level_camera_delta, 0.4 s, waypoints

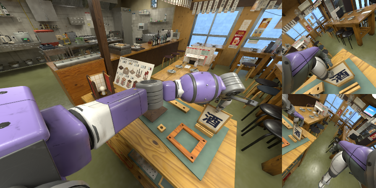R 504 202 -49, 0 100 0, 65 0 76, 96, tips 15 -12 123, 21 106 124, 4 106 125, -13 107 122. L 418 368 354, 5 100 4, -78 6 -63, 15, tips 15 -32 124, 24 -62 126, 6 -62 125, -10 -40 66. Base. Head 40 37. Camera 555, 0 60 80, 100 0 0

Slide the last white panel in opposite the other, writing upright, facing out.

R500500500t500500500 L499503500500500500501t500500500i500500500m500500500r500500500 B500500500 E500500
